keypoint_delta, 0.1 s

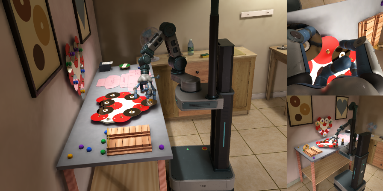R -51 699 1518, -5 83 -56, -82 -36 -45, 130, tips 0 -74 158, 28 0 158, 0 75 158, 23 0 99. Base. Camera 793, -4 41 91, 100 9 0

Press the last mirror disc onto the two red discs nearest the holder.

R480486440458521520483481496t500499500i500500500m500500500r500500500 B500500500
